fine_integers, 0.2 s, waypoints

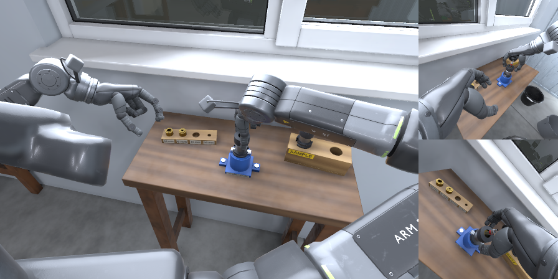R 471 -281 126, -1 0 -100, 100 -8 -1, 48, tips 15 15 124, 24 78 126, 6 78 126, -10 40 65, -22 39 57. L 475 -45 188, -44 -52 -73, -76 65 0, 52, tips 15 -13 124, 24 -80 125, 7 -80 125, -10 -41 66, -22 -39 60. Camera 8 -175 586, 71 -3 -71, -7 -100 -2
47146,-28109,12633,-23004,-21334,79,4844,1463,1475,12420,2368,7812,12570,585,7826,12567,-972,3987,6476,-2162,3896,5726,47501,-4536,18773,10104,-22096,4014,5156,1512,-1338,12405,2409,-8006,12512,672,-7982,12509,-1014,-4063,6631,-2168,-3892,5976

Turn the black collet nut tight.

47188,-28159,12618,-18614,-25278,7,4263,1462,1825,12420,2367,7362,12570,585,7376,12567,-974,3978,6586,-2063,3895,5920,47522,-4549,18731,10104,-22092,4006,5136,1502,-1390,12402,2407,-8022,12512,669,-7987,12506,-1017,-4069,6637,-2145,-3888,5979
